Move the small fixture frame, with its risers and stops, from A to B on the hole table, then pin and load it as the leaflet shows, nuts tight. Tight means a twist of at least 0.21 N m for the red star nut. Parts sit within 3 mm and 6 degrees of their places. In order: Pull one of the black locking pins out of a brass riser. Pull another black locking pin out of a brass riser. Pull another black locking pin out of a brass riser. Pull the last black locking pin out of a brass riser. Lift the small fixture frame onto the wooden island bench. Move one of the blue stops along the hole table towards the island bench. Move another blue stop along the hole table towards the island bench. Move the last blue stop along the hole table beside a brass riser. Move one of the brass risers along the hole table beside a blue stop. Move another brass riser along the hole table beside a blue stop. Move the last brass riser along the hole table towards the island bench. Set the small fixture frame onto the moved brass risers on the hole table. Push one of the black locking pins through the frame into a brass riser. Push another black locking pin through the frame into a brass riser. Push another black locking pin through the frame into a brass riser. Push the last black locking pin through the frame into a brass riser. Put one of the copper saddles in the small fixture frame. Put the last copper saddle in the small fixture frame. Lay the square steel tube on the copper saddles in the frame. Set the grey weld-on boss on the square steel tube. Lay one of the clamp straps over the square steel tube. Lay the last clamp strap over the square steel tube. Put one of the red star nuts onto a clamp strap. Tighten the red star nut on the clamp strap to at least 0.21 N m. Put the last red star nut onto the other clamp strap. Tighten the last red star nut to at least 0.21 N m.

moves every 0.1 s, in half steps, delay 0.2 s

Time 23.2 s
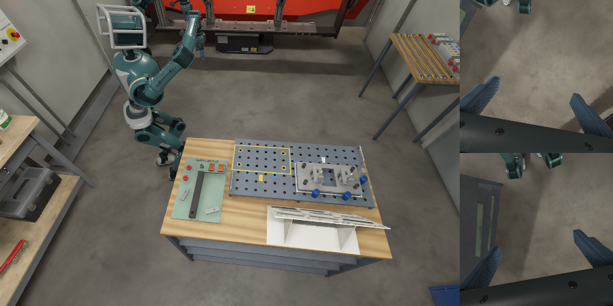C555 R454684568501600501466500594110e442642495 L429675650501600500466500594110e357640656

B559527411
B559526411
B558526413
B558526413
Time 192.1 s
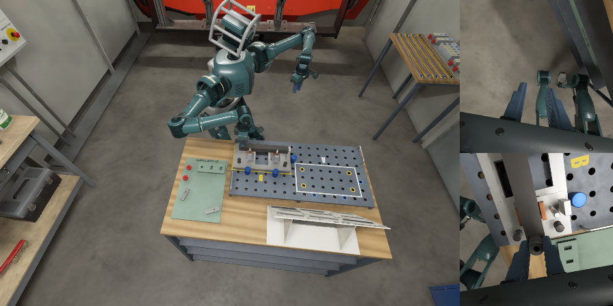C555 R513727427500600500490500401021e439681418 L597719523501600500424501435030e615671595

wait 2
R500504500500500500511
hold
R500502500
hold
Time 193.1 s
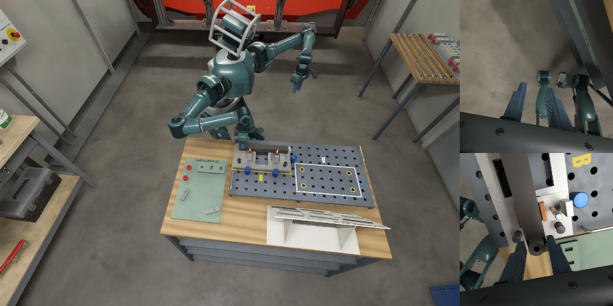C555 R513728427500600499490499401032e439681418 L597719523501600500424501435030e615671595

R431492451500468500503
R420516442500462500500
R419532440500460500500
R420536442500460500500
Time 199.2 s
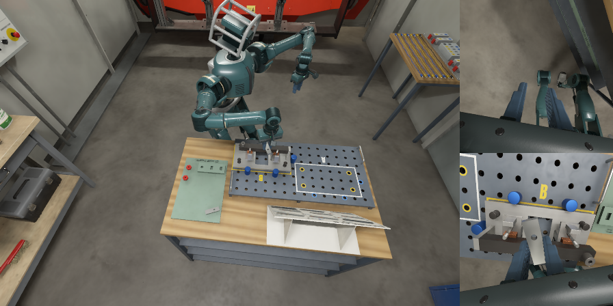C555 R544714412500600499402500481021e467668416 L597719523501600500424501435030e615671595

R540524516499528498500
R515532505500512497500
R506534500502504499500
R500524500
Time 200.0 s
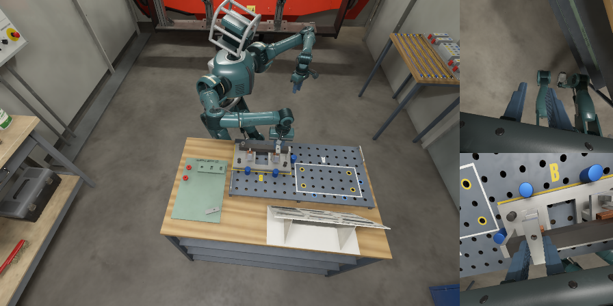C555 R557722417501600499400501510021e482668417 L597719523501600500424501435030e615671595

R500506500
R500508500
R500506500
R500504500
R500504500
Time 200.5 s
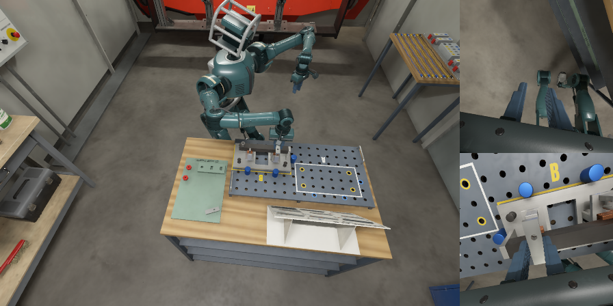C555 R557723417500600499400501510021e482669417 L597719523501600500424501435030e615671595

hold
hold
hold
R500506500
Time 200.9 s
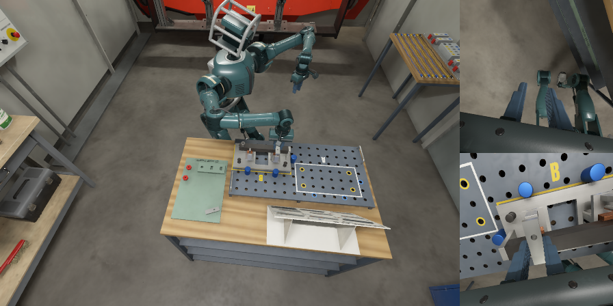C555 R557724417500600500400500510021e482669417 L597719523501600500424501435030e615671595

R500512500
R500514500
R500510500
R498506501
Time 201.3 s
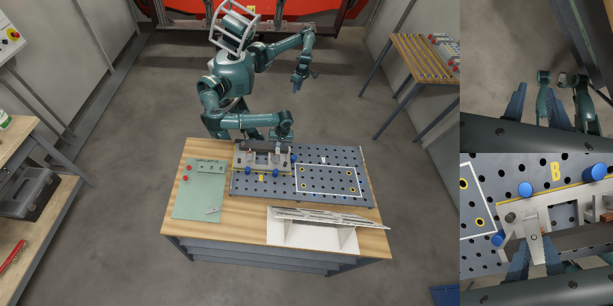C555 R557725417501600500400501510021e482670417 L597719523501600500424501435030e615671595

R498504501
R500504500
R500504500
hold
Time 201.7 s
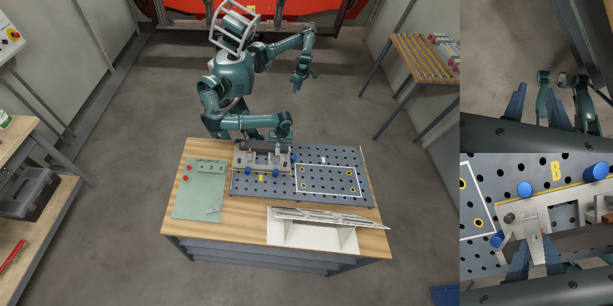C555 R557727417501600499400501510021e482670417 L597719523501600500424501435030e615671595

hold
R500500500
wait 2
R500506500
R500510500
R500508500
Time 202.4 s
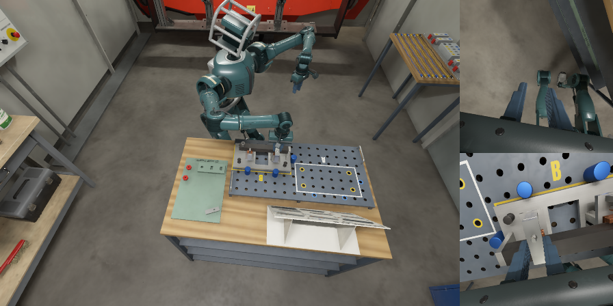C555 R557728417500600499400501510021e482671417 L597719523501600500424501435030e615671595

hold
hold
R500504500500500500511
hold
hold
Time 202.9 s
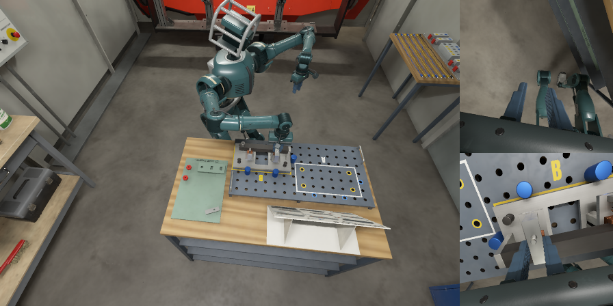C555 R557729417500600499400501510021e482671416 L597719523501600500424501435030e615671595

hold
R500486500
R497462497500498500500
R481448484500486500500
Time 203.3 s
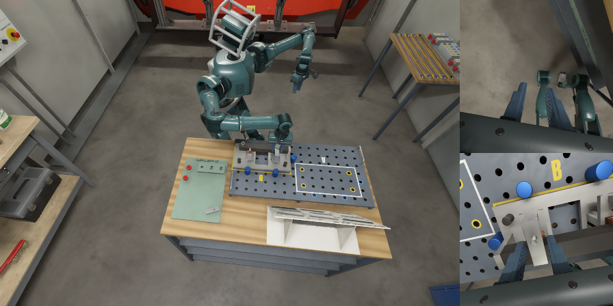C555 R557729417500600499400501510032e482671416 L597719523501600500424501435030e615671595

R456450464500470500500
R433470447500456500503e435498493
R422498438500448500500e426512490
R417520435500444500500e424522492
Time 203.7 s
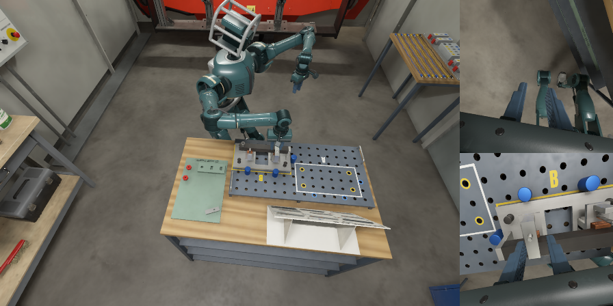C555 R552720414501600500400501499032e478669416 L597719523501600500424501435030e615671596

R417532432500444500500
R417534432498444501500
R417536435498444501500
R417536435500442500503
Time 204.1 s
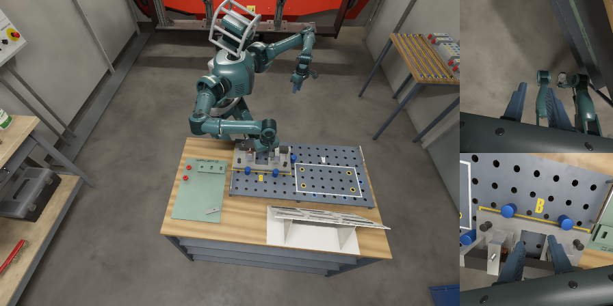C555 R536723400501600500408501462035e462673415 L597719523501600500424501435030e615671596

R420534435500444500500
R420534435498444501500
R418536433498444501500
R417536435500444500500e461514510
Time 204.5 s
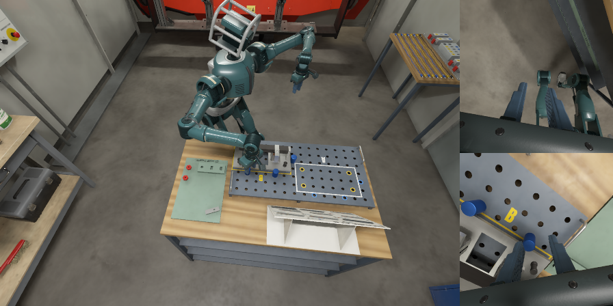C555 R518730387501600500430500429038e449680415 L597719523501600500424501435030e615671596

R417536435500444500500
R420536435500444500500
R420538435498444501503
R421538436498444501500
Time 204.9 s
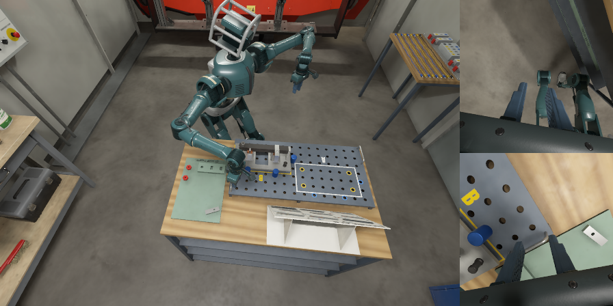C555 R501738373500600500463500407038e440684418 L597719523501600500424501435030e615671596

R421540436500446500500
R423544439500448500500
R429546443499450498500
R444542453498458501500
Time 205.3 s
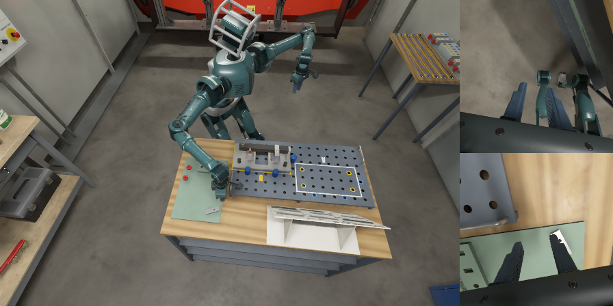C555 R484746360500600500503500400041e437687418 L597719523501600500424501435030e615671596

R462538469498472501500
R481530484498486501500
hold
R499502498
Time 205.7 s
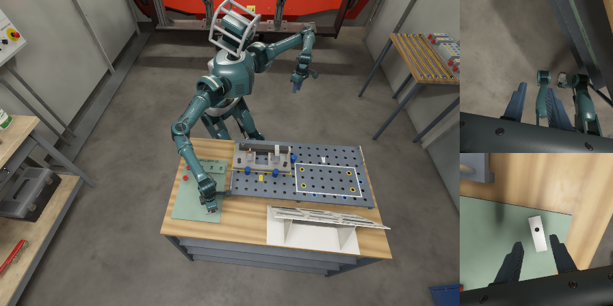C555 R471755350500600500531500405041e439690417 L597719523501600500424501435030e615671596

hold
R500500500
R502510499500502500500
R502528499500508500500
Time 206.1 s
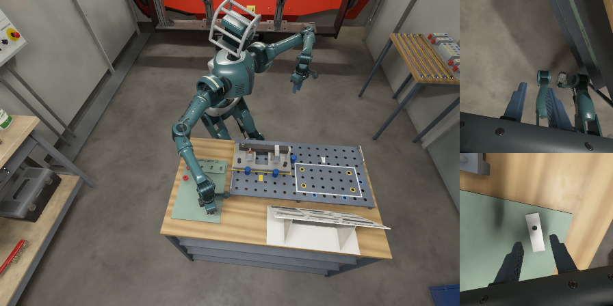C555 R470757350499600499533500406041e440691417 L597719523501600500424501435030e615671595

R501540502500510500500
R501540502
R501530502500502500460
R502514499
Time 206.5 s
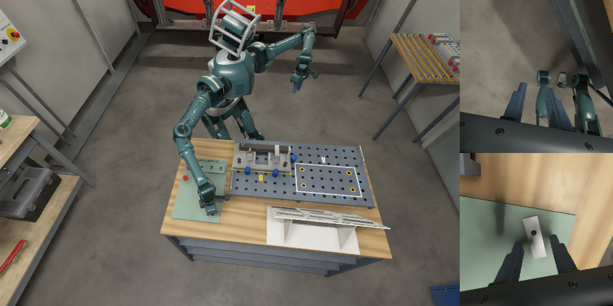C555 R470762350499600499528500404041e441692417 L597719523501600500424501435030e615671595

hold
hold
hold
R498500501
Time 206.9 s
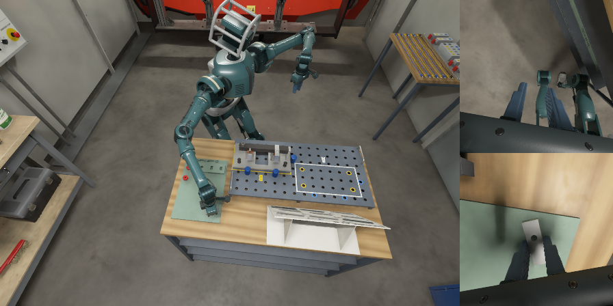C555 R471765350499600499528500404022e442693416 L597719523501600500424501435030e615671595

R501488504500502500500
R505464509500506500500e488482505
R517442522499518498500
R534428545500536500500
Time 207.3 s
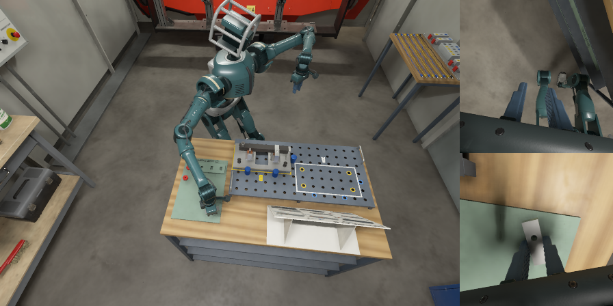C555 R471764350499600499527500404021e441693417 L597719523501600500424501435030e615671595

R545430564500550500500
R553432576502558499500
R555438582502562499500
R558442582502564499500
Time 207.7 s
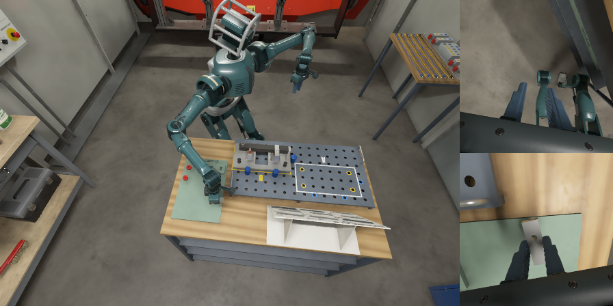C555 R478750360500600499500499400021e434689420 L597719523501600500424501435030e615670595

R559444584501566502500
R561446585503568500500
R562446587502568499500
R560448588502568499500
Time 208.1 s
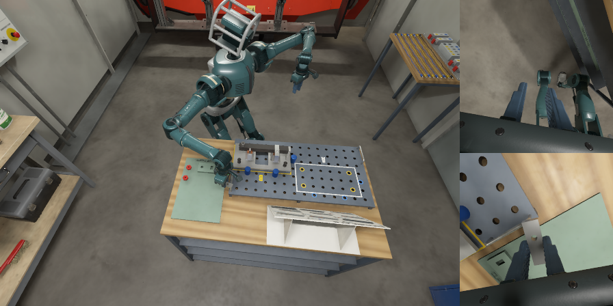C555 R490738377500600499455499411021e430687422 L597719523501600500424501435030e615670595

R560450588503568500500e520474493
R563452588501568502500
R562452587500568500500
R562454589502570499500
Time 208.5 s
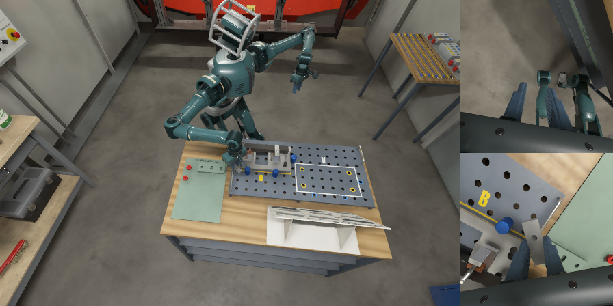C555 R503728395500600499418500442021e433684421 L597719523501600500424501435030e615670595

R559460586502568499500
R558466582503564500500
R548482567501552502500
R532502543500536500500
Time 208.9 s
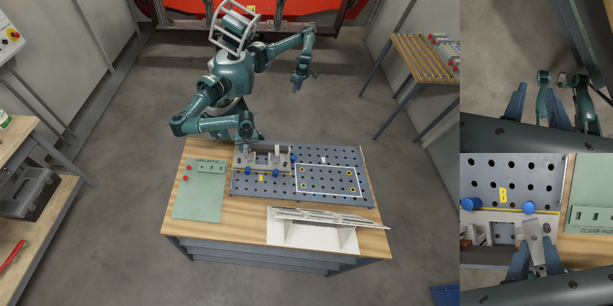C555 R516718413501600499401500487021e441678418 L597719523501600500424501435030e615671595

R517520522502520499500
R505528506
R501524502e496500501
R500512500
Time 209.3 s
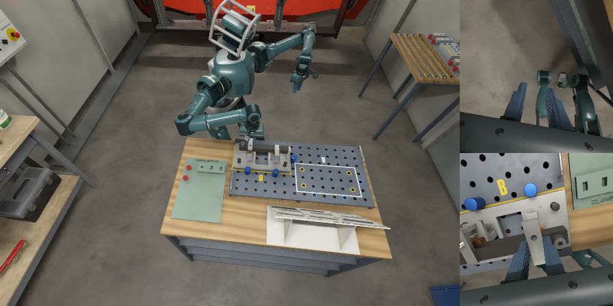C555 R522720421500600500401500510021e448676416 L597719523501600500424501435030e615671595

hold
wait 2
R500502500
R500506500
R500506500
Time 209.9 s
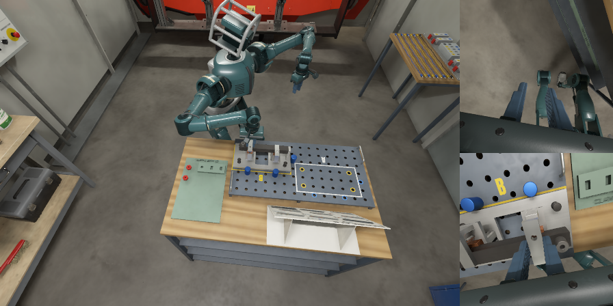C555 R522722421501600500401501510021e448675417 L597719523501600500424501435030e615671595

R500504500
R500504500
R500504500
R500504500
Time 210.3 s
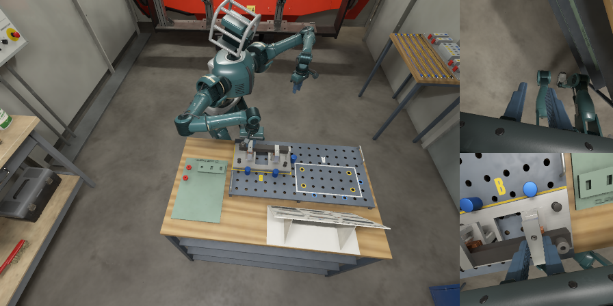C555 R522723421500600500401500510021e448675417 L597719523501600500424501435030e615671595

hold
hold
R500498500
hold
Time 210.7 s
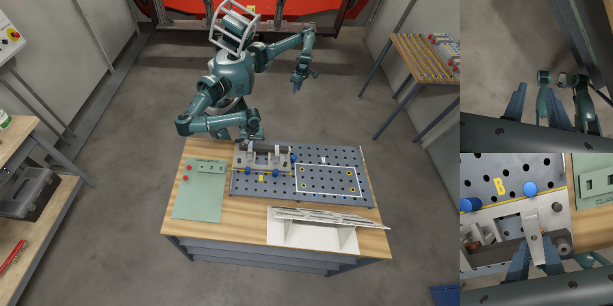C555 R522724421500600500401501510021e448676416 L597719523501600500424501435030e615671595

R500506500
R500512500
R500514500
R500510500
R498506501
R500504500
